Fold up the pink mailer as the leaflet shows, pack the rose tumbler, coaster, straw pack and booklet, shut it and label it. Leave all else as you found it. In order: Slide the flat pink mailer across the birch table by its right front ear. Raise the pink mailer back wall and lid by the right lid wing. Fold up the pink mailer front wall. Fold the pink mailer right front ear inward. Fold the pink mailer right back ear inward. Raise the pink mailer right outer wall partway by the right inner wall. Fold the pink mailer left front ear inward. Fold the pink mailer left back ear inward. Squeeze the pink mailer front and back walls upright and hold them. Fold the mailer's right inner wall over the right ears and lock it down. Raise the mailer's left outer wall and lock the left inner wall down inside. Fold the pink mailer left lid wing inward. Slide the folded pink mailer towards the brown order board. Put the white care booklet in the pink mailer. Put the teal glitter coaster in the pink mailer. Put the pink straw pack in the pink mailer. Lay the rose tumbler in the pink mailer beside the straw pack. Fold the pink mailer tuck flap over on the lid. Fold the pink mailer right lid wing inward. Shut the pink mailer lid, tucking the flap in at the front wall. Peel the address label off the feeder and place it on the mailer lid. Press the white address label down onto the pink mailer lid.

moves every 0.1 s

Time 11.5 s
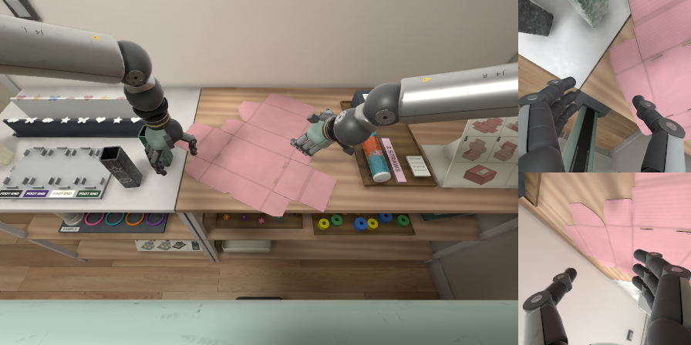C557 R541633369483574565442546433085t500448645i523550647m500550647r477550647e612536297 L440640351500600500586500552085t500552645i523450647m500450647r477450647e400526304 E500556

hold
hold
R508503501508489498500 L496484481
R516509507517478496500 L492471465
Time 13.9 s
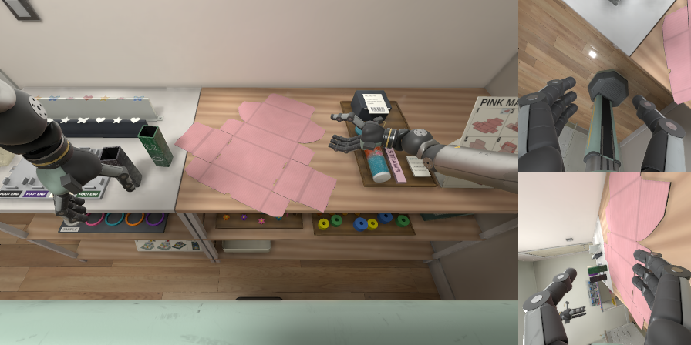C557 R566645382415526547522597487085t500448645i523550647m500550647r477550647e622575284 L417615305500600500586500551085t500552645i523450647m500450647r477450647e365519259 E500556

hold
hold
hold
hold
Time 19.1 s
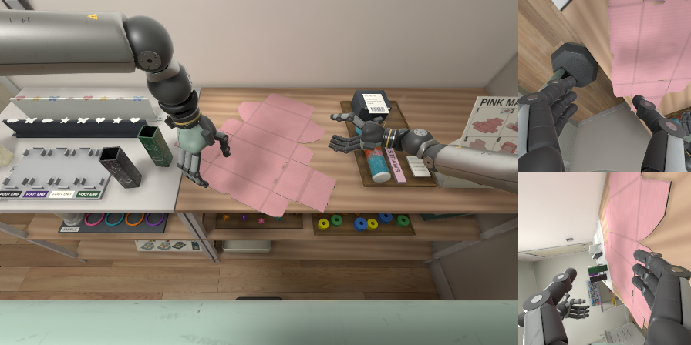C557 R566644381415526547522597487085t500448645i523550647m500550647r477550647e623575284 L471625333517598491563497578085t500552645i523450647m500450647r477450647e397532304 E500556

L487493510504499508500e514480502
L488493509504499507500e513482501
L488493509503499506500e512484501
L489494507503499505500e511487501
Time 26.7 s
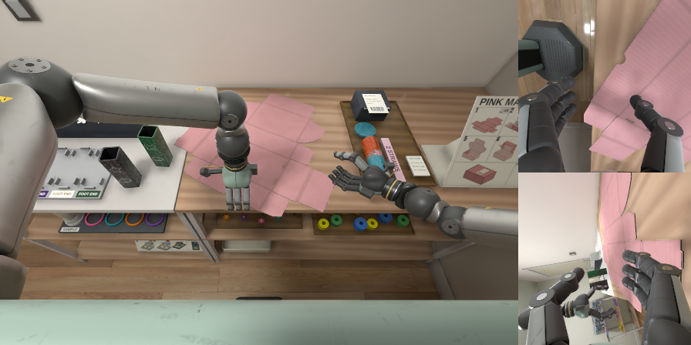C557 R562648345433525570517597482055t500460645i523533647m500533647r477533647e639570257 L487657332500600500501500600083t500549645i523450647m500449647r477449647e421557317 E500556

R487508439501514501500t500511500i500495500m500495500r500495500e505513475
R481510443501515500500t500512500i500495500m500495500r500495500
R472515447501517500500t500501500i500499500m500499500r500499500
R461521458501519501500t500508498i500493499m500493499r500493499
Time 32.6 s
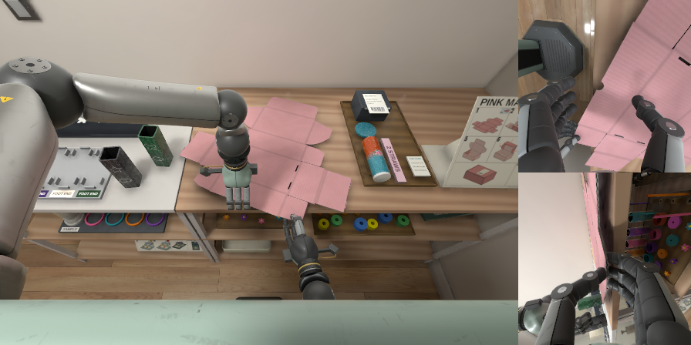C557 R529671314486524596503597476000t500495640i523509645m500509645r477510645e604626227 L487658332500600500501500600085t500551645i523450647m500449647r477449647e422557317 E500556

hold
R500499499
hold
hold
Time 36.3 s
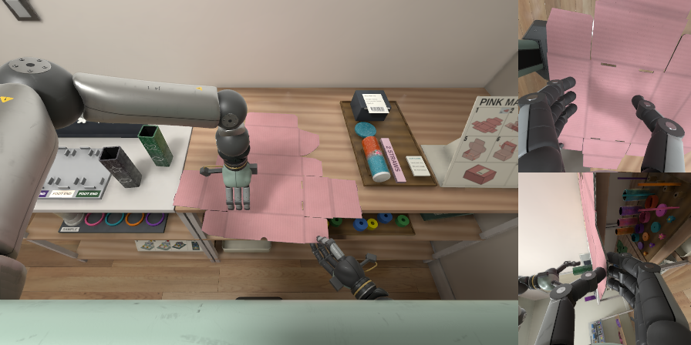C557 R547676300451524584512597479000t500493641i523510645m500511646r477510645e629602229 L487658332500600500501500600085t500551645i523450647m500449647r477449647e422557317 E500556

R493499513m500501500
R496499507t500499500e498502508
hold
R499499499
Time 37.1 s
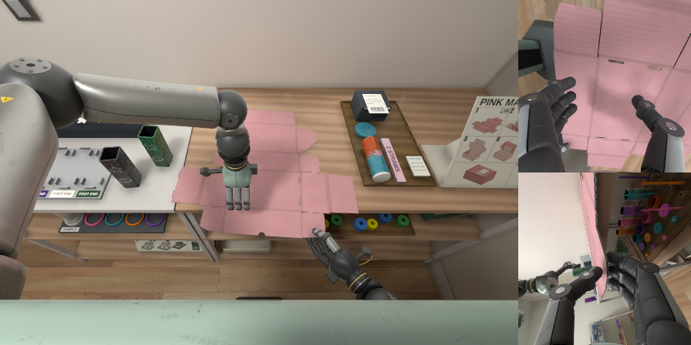C557 R545676303451524584512597479005t500488644i523510646m500510647r477511646e629603231 L487658332500600500501500600085t500551645i523450647m500449647r477449647e422557317 E500556

Rt500503501i500496500m500496500r500496500
Rt500504500i500495500m500495500r500495500
Rt500505500i500495500m500495500r500495500
Rt500506498i500498499m500497499r500497499
Rt500517490i500492495m500492495r500491495
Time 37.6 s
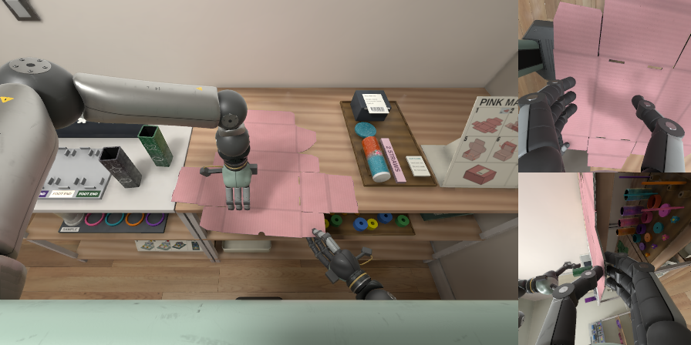C557 R545676303451524584512597479000t500490646i523507647m500507647r477507648e629603231 L487658332500600500501500600085t500551645i523450647m500449647r477449647e422557317 E500556

Rt500527482i500487492m500486492r500485492
Rt500529480i500485492m500484491r500484491
Rt500528482r500483492
Rm500484492
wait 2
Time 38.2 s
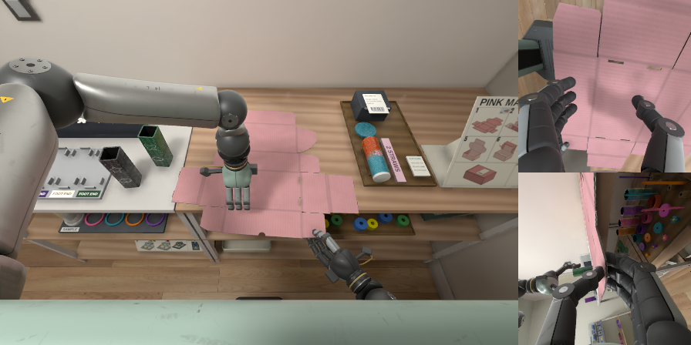C557 R545676303451524584512597479000t500492644i523507646m500507646r477507646e629603231 L487658332500600500501500600085t500551645i523450647m500449647r477449647e422557317 E500556

R502499494500498500500
R505499489500497500500
R506499486500497500500
R505499487500497500500
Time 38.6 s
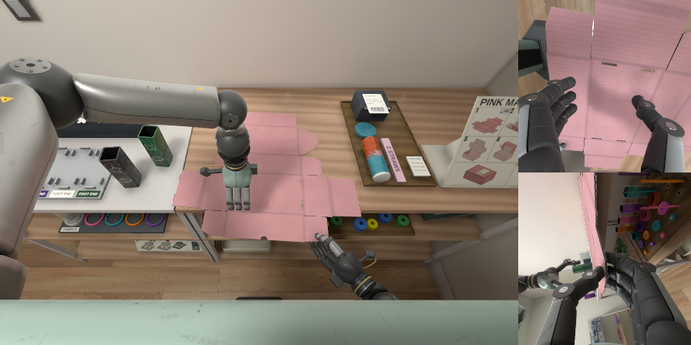C557 R547676300448524582512597479000t500492644i523506646m500507646r477507647e630601230 L487658332500600500501500600085t500551645i523450647m500449647r477449647e422557317 E500556

R506499488500497500500
R505499488501497500500
R503500492
R500500497500499500500
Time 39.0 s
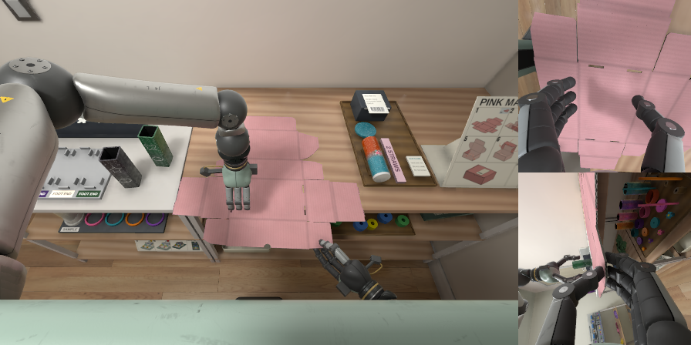C557 R549676295445524580513597481000t500492644i523506645m500507646r477507647e632599229 L487658332500600500501500600085t500551645i523450647m500449647r477449647e422557317 E500556

R499499499
hold
R499499499 L499503499
R499499498500498500500 L498520498
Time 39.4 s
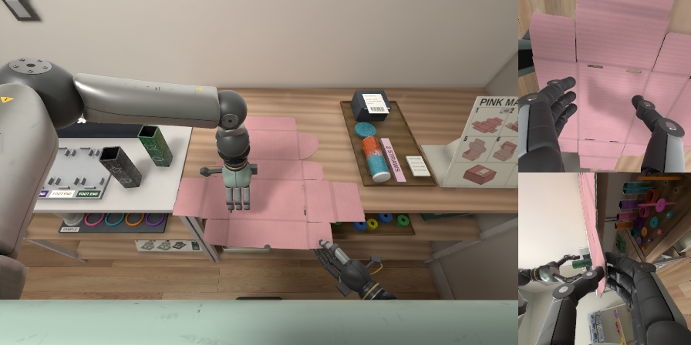C557 R549676295445524580513597480000t500492644i523506645m500507646r477507647e632599229 L487658332500600500501500600085t500551645i523450647m500449647r477449647e422557317 E500556

R499499496500496500500 L498536497500501500500
R498499496500495500500 L498532497
R498499496500495500500t500527483r500482491 L499519498
L499513499
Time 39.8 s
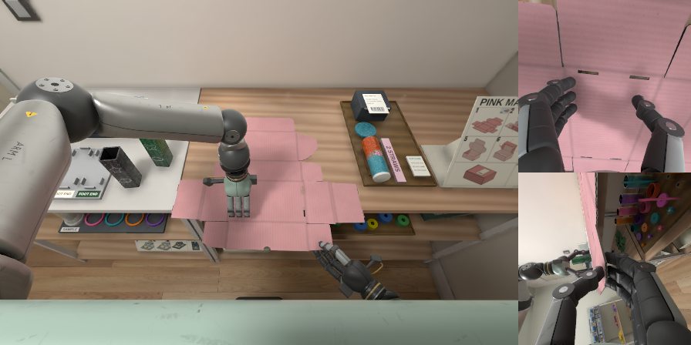C557 R549676294441524577514597481000t500492644i523506645m500507646r477507647e633597230 L487670332500600500502500600085t500551645i523450647m500449647r477449647e424565316 E500556

L499512499
L499507499
hold
Lt500501499m500501500
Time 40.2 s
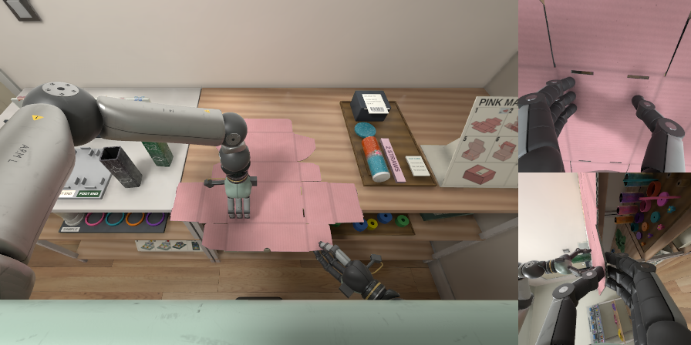C557 R549676295440524577514597481000t500492644i523506645m500507646r477507647e633597231 L487673332500600500502500600085t500551645i523449646m500449646r477449646e424566317 E500556

hold
Rt500521488i500489496m500487494r500486493 Lt500502500m500502501
Rt500507497i500496499m500496498r500495498
Rt500499500i500501500m500501500r500501500 Li500501501r500502501
hold
Rr500501500 Lm500502501
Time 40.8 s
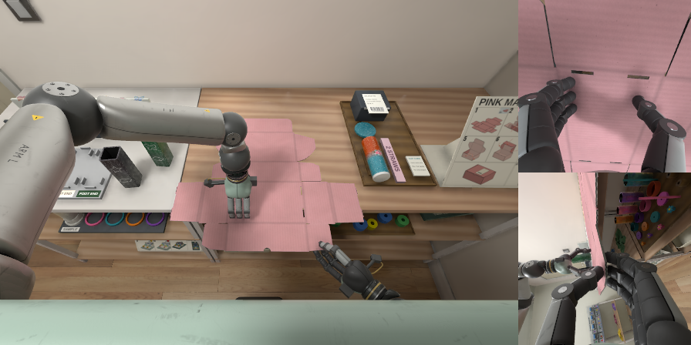C557 R549676294440524576514597481001t500490644i523508646m500509647r477509647e633597231 L487672332500600499502501600085t500552645i523450647m500449647r477449647e424566317 E500556

Rt500500499i500500499m500501500
Rt500497500i500503500m500503500r500503500 Lm500502500
Rt500492500i500508500m500508499r500508499
Rt500487501i500511501m500510500r500510500 Lt500502501m500503500
Rt500487501i500512501m500512501r500512500
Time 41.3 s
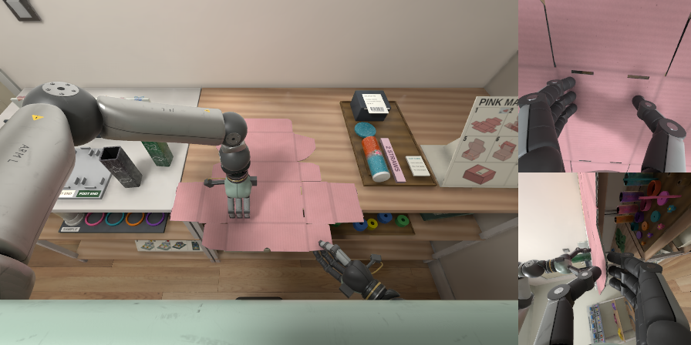C557 R549676294440524576514597481013t500484644i523515646m500515646r477515647e633597231 L487672332500600499502501600085t500552645i523449647m500449647r477449647e424566317 E500556

Rt500487501i500512501m500512501r500512500 Lr500502500
Rt500488500i500512500m500512500r500512500
Rt500488500i500512500m500512500r500512500
Rt500488500i500512500m500512500r500511500
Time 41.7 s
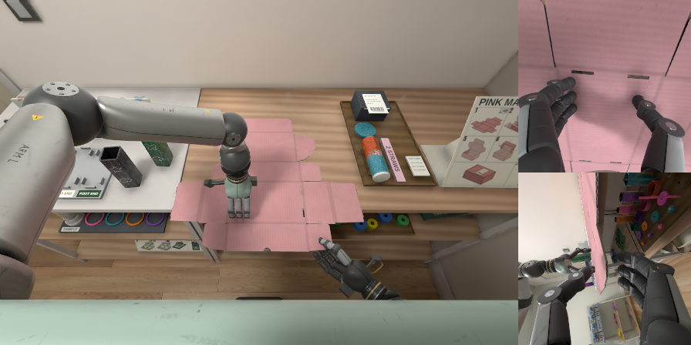C557 R549676295440524576514597481042t500470645i523529647m500529647r477529647e633597231 L487672332500600500502500600084t500552645i523450647m500450646r477449647e424566317 E500556

Rt500488500i500512500m500512500r500511500
Rt500487500i500512500m500512500r500512500 Lm500501501
Rt500487500i500512500m500511500r500512500
Rt500488500i500511500m500511500r500511500 Lt500503500
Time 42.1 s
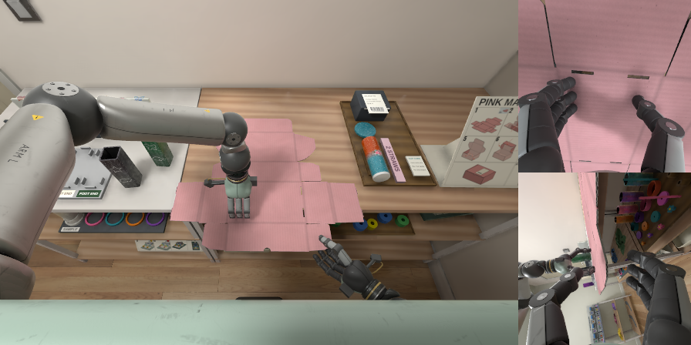C557 R549676295440524576514597481070t500456645i523543647m500543647r477543647e633597231 L487672333499600500502500600084t500552645i523450647m500450647r477449647e424566317 E500556

hold
hold
hold
hold
Lt500503499
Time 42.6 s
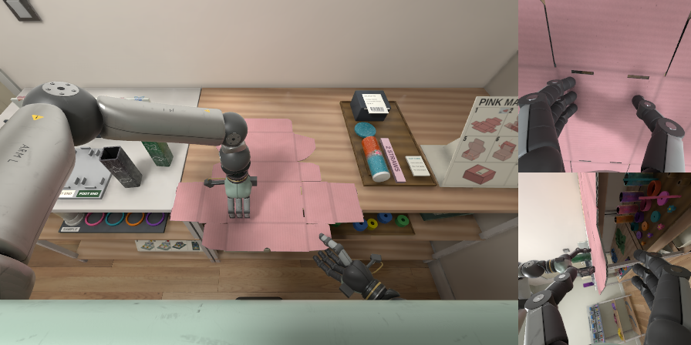C557 R549676295440524576514597481085t500448645i523550647m500550647r477550647e633597231 L487672332500600500502500600084t500552645i523450647m500450647r477450647e424566317 E500556

Lm500501500
R500500498 Lm500500501
R507500491 Lm500500501
R514498484 Lt500503500m500500501r500501500
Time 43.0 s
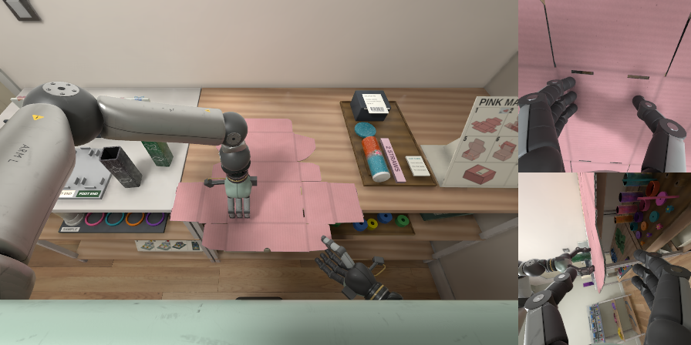C557 R551676292440524576514597481085t500448645i523550647m500550647r477550647e634596230 L487672332500600499502501600085t500552644i523449647m500450647r477450647e424566317 E500556

R520492485 Lm500500501
R523485491 Lm500500501
R526475502500499499500 Lm500499500
R527467510 Lm500499500r500499500
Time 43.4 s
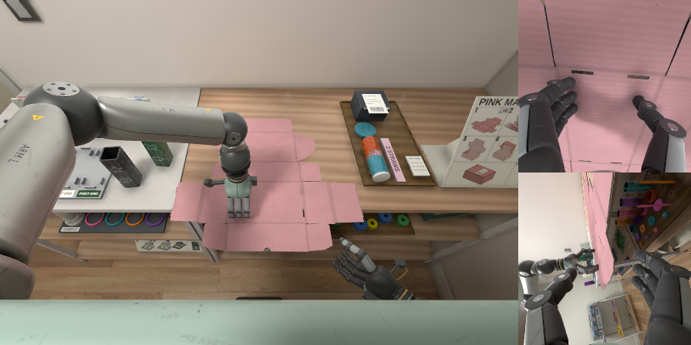C557 R562668290440525576516597481085t500448645i523550647m500550647r477550647e639586229 L487672333499600499502501600085t500552645i523449647m500450647r477450647e424566317 E500556

R526466519
R523469526499499500500
R516475534499497500500
R509482541500494500500 Lt500503501
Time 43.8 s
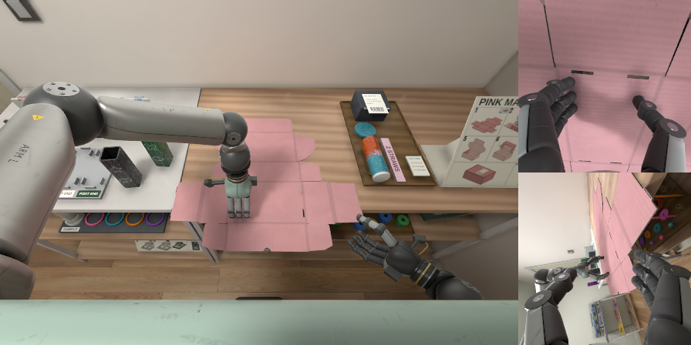C557 R571656302437525573516597480085t500448645i523550647m500550647r477550647e644570231 L487672333499600499502501600085t500552645i523449647m500450647r477450646e424566317 E500556

R504488546500493500500
R502491547500494499500
R500493547500494499500
R499493547500494500500
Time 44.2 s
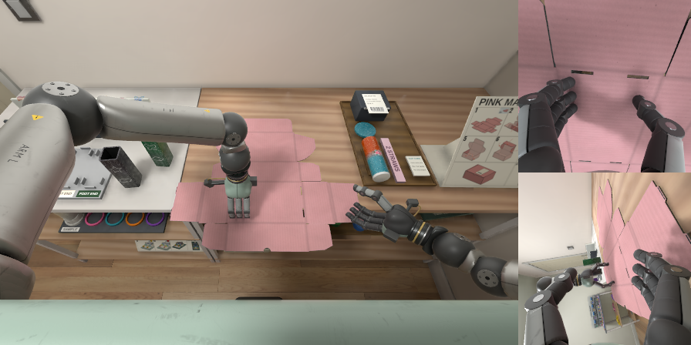C557 R572652323430525567518597482085t500448645i523550647m500550647r477550647e644569235 L487672332499600500502500600085t500552645i523449647m500450647r477450646e424566317 E500556

R499493548500494500500 Lt500502500
R500493548500494499500
R500493548500494499500
R499493547500494500500
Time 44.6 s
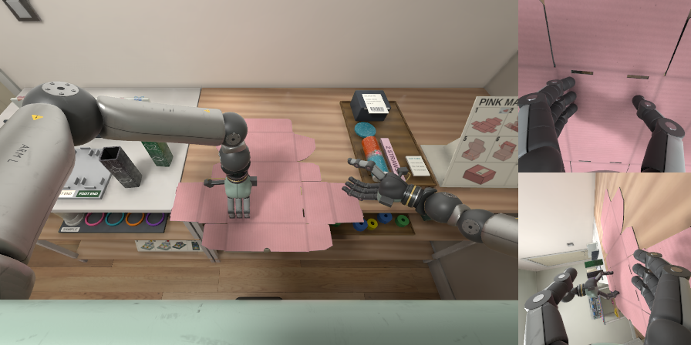C557 R572650344424525560520597485085t500448645i523550647m500550647r477550647e641576243 L487672332499600500502500600085t500552645i523449647m500449647r477450646e424566317 E500556

R499493547500494500500
R500493547500494499500e486513534 Lr500499500
R500492547500495499500e484510538
R499493547500495499500
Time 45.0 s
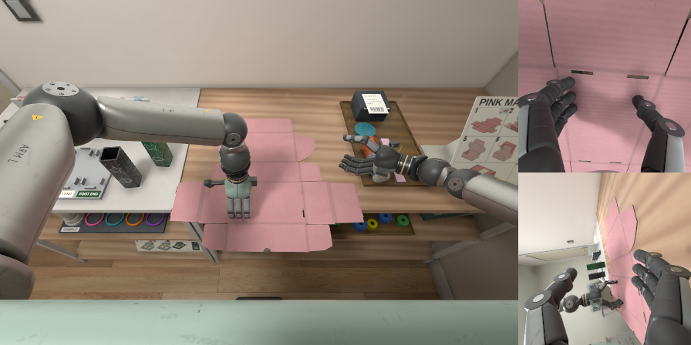C557 R573647365419525553521597487085t500448645i523550647m500550647r477550647e635583257 L487673332499600500502500600085t500552645i523449647m500449646r477450646e424566317 E500556

R499493548500494500500 Lt500503499
R499493544499494500500 Li500502500
R499495527
Lr500499501
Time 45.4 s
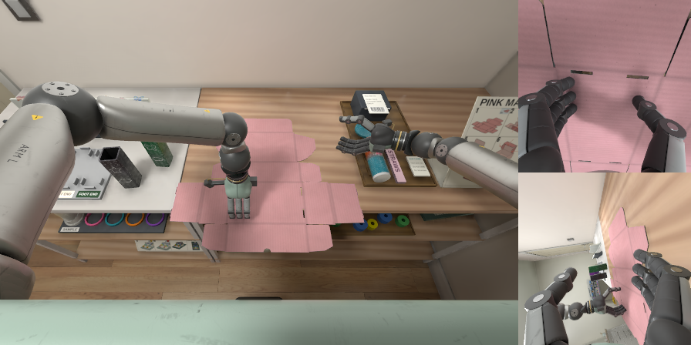C557 R573645379415525547522597487085t500448645i523550647m500550647r477550647e626585273 L487673332500600499502501600086t500552644i523448646m500449646r477449646e424566316 E500556

Lt500503500m500501500
R500499498 L499506498501500500500
R498501501 L499506498502500500500
R491509505501501500500 L499505497506500500500i500502501m500500501
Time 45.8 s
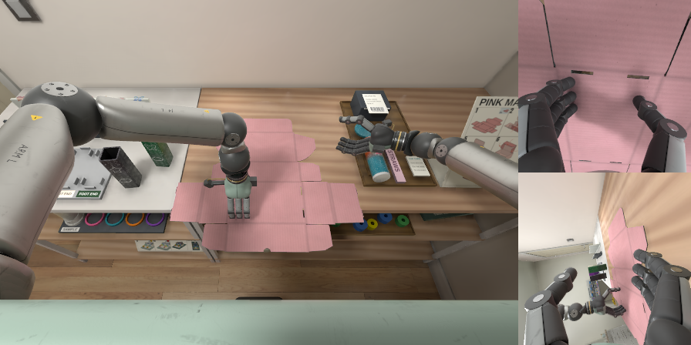C557 R572645380416525547522597487085t500448645i523550647m500550647r477550647e626585274 L487672332500600501503500600086t500553644i523449646m500449646r477450647e424566316 E500556

R483518508501502500500 L499505496510500500500t500502501
R479522509500502500500 L499504496512500500500
R480522510500502500500 L498505495513500500500i500503501
R480522510501503501500 L498505496512500501500t500501500
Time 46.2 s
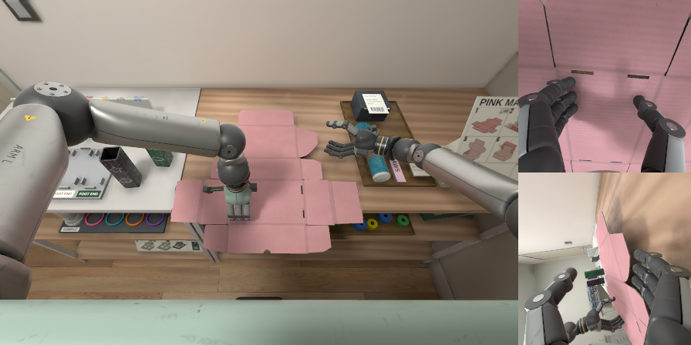C557 R564655385417524550521597487085t500448645i523550647m500550647r477550647e619591279 L487671331501599516503484599086t500554645i523450647m500450647r477451647e422566316 E500556

R478520509 L498506497509500501500r500498500
R470513507501500501500
R461504505501499501500 L498507499t500499500i500502500m500499500r500497500
R458501503501498502500
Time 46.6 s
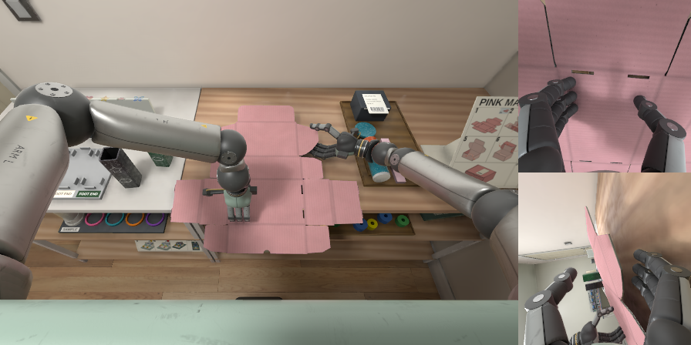C557 R550660388416522550519598489085t500448645i523550647m500550647r477550647e610597283 L487671331500598521503479598086t500554645i523450647m500450647r477451647e422566316 E500556

R460499502501497502500 L498507500501500500500
R475495501501498501500 L498508501495500500500t500498500
R491490500501498501500 L498509503489500500500r500496500
R501489499500498501500 L498509503487500500500
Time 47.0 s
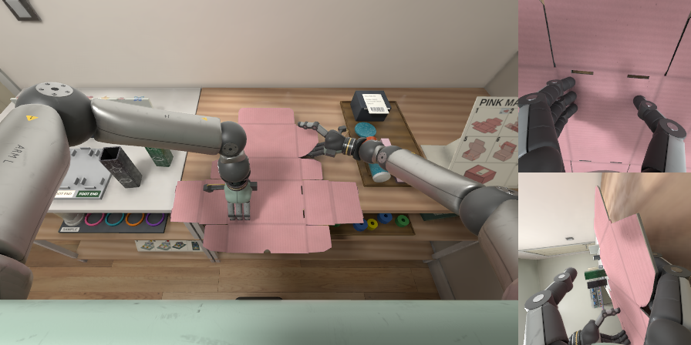C557 R542658388414519547517598491085t500448645i523551647m500550647r477551647e607598285 L487672331500600509503491600086t500553645i523449646m500449647r477450647e422566316 E500556

R501486498500496501500 L499509502488500500500t500498500i500502500m500499500
R501472493501491503500r500499500 L499508501493500500500
R501458486502486505500r500497500 Lt500498501
R503454479503483506500r500495500 Lr500499500
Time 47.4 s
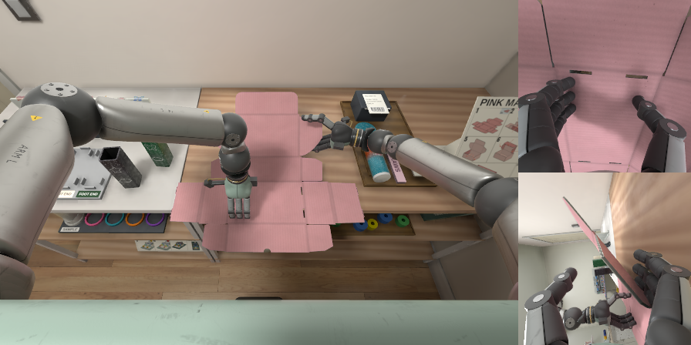C557 R543645384407513534512599496085t500448645i523550647m500550647r477555646e610593286 L487672332500600501503499600086t500552645i523449646m500448646r477448646e424566316 E500556

R503457472502483507500t500497500i500503500m500503500r500496500
R502462466501483507500 Li500502501m500502501
R501468462501485506500 Lr500500501
R500474457500490504500t500496500i500503500m500503500r500499501 L498507498499499500500
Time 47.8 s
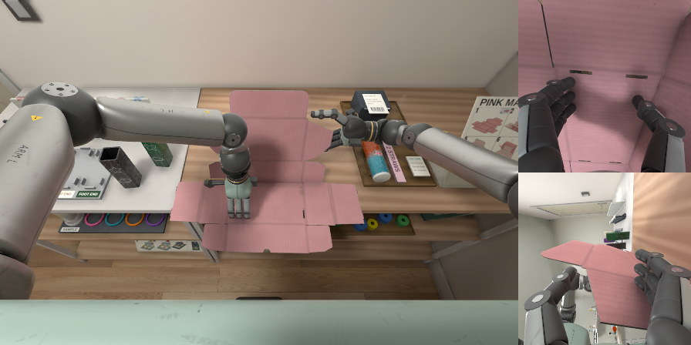C557 R543629368401504513504600500090t500446645i523553647m500553647r477555646e618585284 L487672332500600501503499600086t500552645i523449647m500448647r477447647e424566316 E500556

R500480456499494502500 Lr500501501
R500489471 Lm500501500r500499500
Lt500496500i500503500m500502500r500502500
Lt500492500i500504500m500504500r500503500
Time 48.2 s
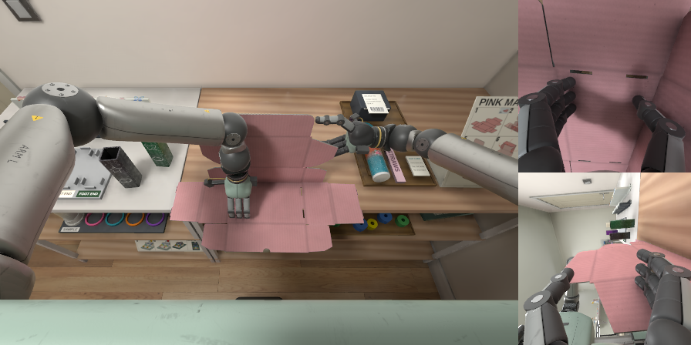C557 R543625359400503509503600500094t500443646i523555647m500555647r477555647e625582277 L487672332500600500503500600086t500552645i523450647m500448647r477448647e424566317 E500556

R498500501r500499500 L498507498t500491500r500504500
Lt500492500
R499500508500501500500t500497500i500503500m500503500r500502500 Lt500494500r500504500
R500503528500503500500r500503500 Lt500496500i500503500m500503500r500503500
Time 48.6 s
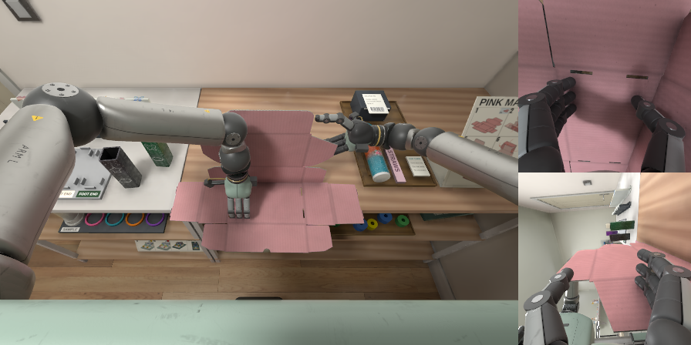C557 R544625362401502510502600500097t500442646i523556647m500556647r477556647e624583278 L487673332499600500503500600084t500550645i523450646m500449646r477448646e424566317 E500556

R501510544500507498500i500503500m500503500r500504500 Lt500498500
R500520548499512495500t500496499i500504499m500504499r500506499 Lt500499500i500501500
R500529545498517492500t500497499m500503499 Lt500500501r500501501
R500538538497520491500t500494500i500505500m500505500r500507500 Li500501501m500502501
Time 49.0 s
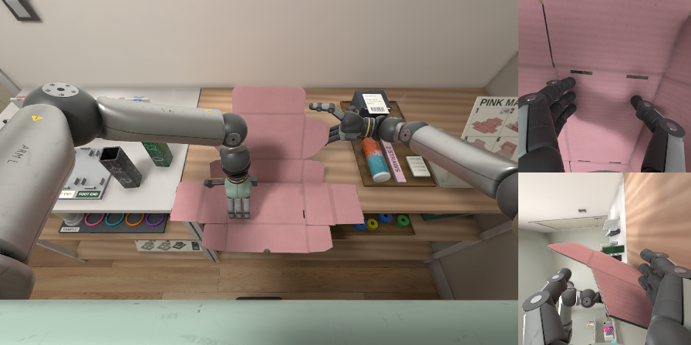C557 R545635382405511528510599497104t500439645i523560646m500560646r477561646e615586286 L487673332500600500503500600083t500549645i523450646m500448646r477448646e424566316 E500556

R500545531497520492500t500498500i500502500m500502500r500503500 Lt500501501
R502552524497519493500t500496500i500504500m500504500r500505500
R503545516498515495500t500495500i500505500m500505500r500505500 L498499498t500501500i500500501m500501500r500501500e501496501
R501524507499509497500i500504500r500503500 L496484498t500503500i500499500m500500501r500499500
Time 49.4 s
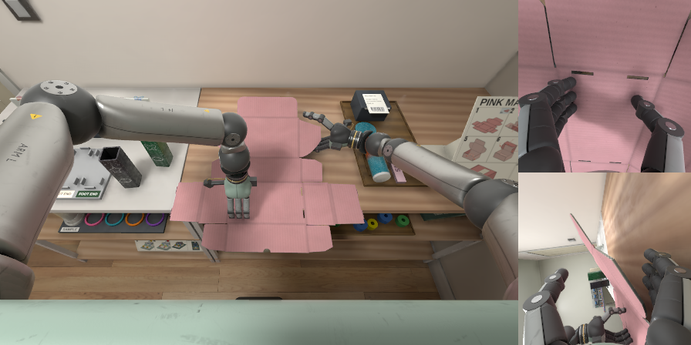C557 R546655392415520549517598490115t500433645i523566646m500566647r477569646e607595287 L487671331499600500503501600083t500550645i523450647m500450647r477449647e424565316 E500556

R500505501r500499500 L485475500t500504500i500497500m500498500
Rr500498500 L463482500t500504500i500497500r500498500
L446494500
L439499501m500499500
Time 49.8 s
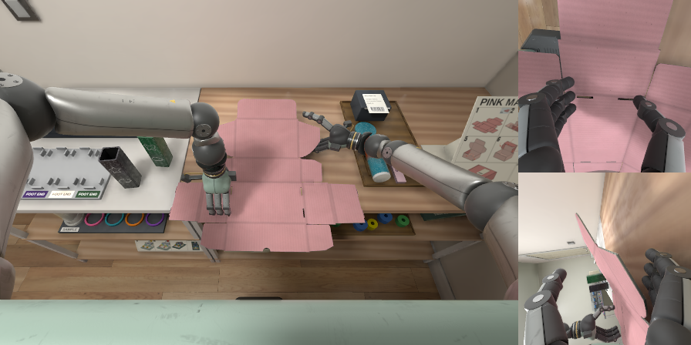C557 R546655392416520550517598490119t500431645i523567646m500567647r477567646e608596286 L470665332500600500502500600088t500554645i523448647m500448647r477448647e410560313 E500556

L438500503
L439500503e458492477
L449503502e468494480
L462510500
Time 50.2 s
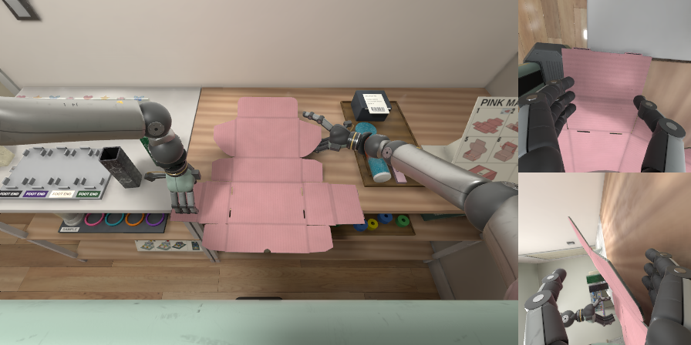C557 R546655392416520550518598490119t500431645i523567646m500567647r477567646e608596286 L446667334500600500502500600089t500554645i523448647m500447647r477447647e392557303 E500556

L478517500
L491521499
R500491498500498501500t500501500i500499500m500499500r500499500 L498519499
R498473496501494502500
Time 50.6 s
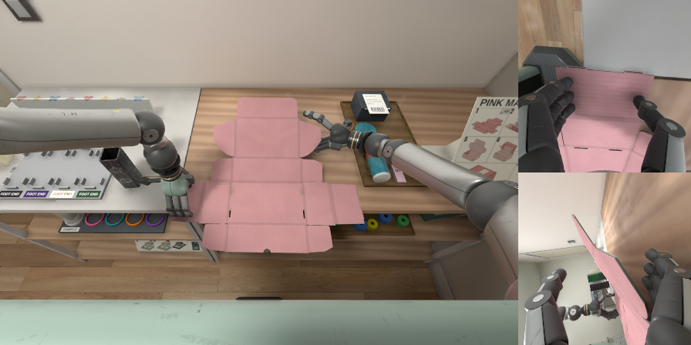C557 R546652392414519548517598490118t500431645i523566646m500567647r477566646e608596286 L442673335499600499502501600090t500553645i523446646m500446646r477446646e389560302 E500556

R497460492502490503500 L500509498m500501500
R496456487502486505500t500504501i500498501m500498501r500497501 Lt500502500
R498457480502484506500t500508502i500496501m500496501r500495501
R499459473502484506500t500511502i500494501m500495501r500494501
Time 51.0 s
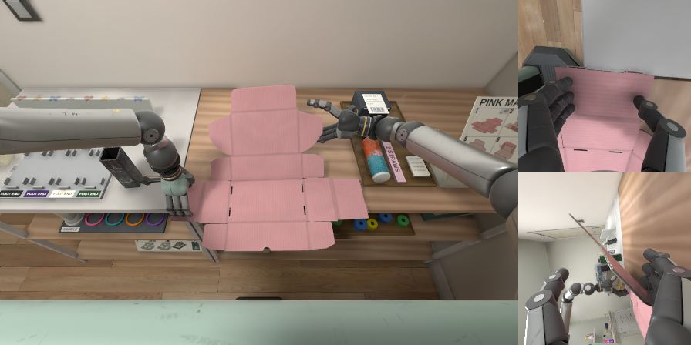C557 R545634384405511530511599497110t500436646i523564647m500564647r477563647e614587288 L442673335499600499503501600090t500553645i523446646m500446646r477446646e390560302 E500556

R500463466502485507500t500508502i500496501r500496501 Lm500502500
R499468461501485507500t500496498i500502499m500501499r500502499 Lt500503500r500502500
R498473456500488505500i500503499r500503499 Li500502501m500502501
R498479452500493503500t500494498e526494473 Lm500502501r500502501
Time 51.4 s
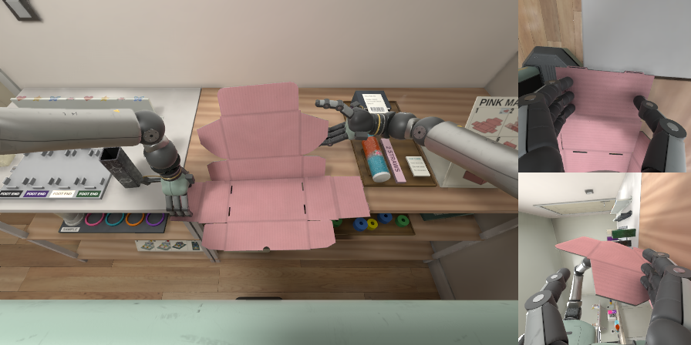C557 R544620366401503512503600499110t500436646i523563647m500564647r477565646e622581282 L442673335499600499503501600090t500554645i523446646m500446646r477446646e390560302 E500556

R497487450500497500500e528495466
R495493448500499496500e528490463 Lt500503500m500503501
R492499448499501493500e526484463
R490506449498502489500r500499501
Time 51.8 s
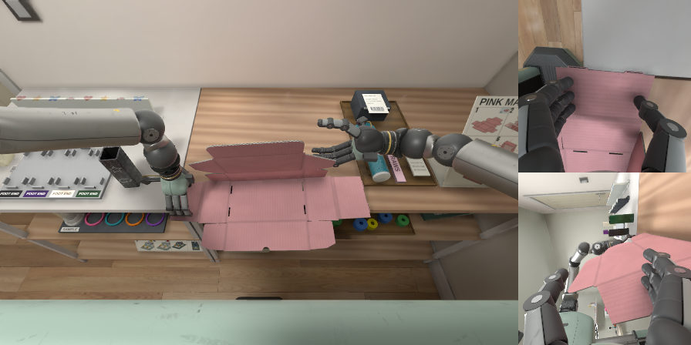C557 R542618344401510513510599499112t500434645i523564647m500564647r477565646e634576265 L441672335499600499503501600090t500554645i523447647m500447647r477447647e389560302 E500556

R490514452498502487500
R490520456498502487500r500499501 Lt500503501
R491526461498502488500
R492531466498502489500
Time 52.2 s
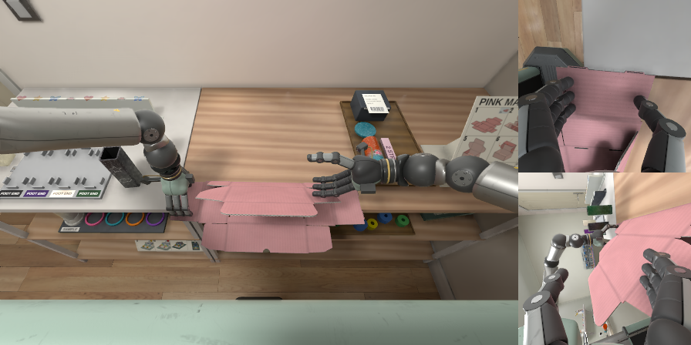C557 R538629326406529516529596496112t500434645i523564647m500564647r477563647e641570254 L442672336499600499503501600090t500554645i523447647m500447647r477447647e390560303 E500556

R494526475498501492500
R497513488r500501499 Lt500504500
R498504497 Lr500502500
Rr500504499
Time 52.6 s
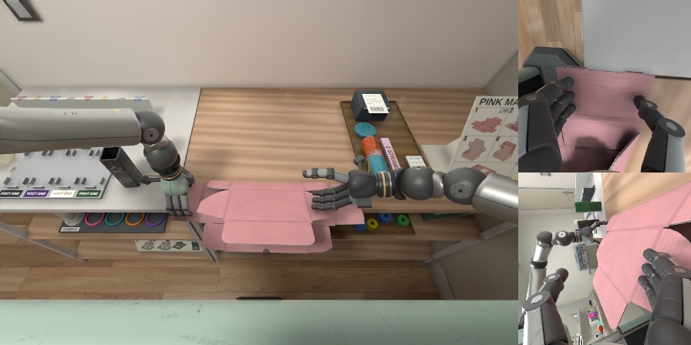C557 R537634321407534516534594494112t500434645i523564647m500564647r477561647e641570252 L442672335499600500503501600090t500554645i523447647m500447647r477447647e389560303 E500556

Rr500505499
Lt500504499
Rr500505498
hold
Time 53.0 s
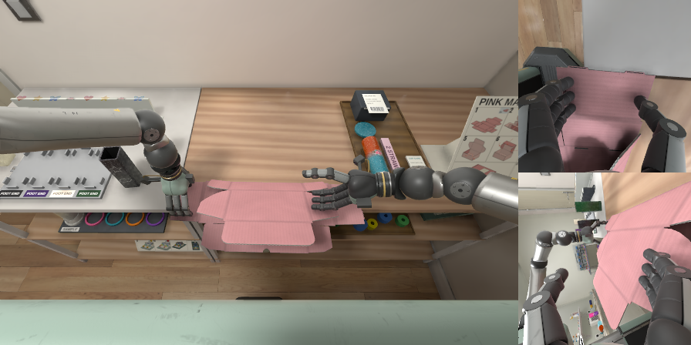C557 R537634321407534516534594494112t500434645i523564647m500564647r477562647e641570252 L442672335499600499503501600090t500555645i523447647m500447647r477447646e390560303 E500556

Rr500506498
Li500501500
Rr500506499
Rr500506499 Lr500501501
Rr500506499
hold
Lt500503500
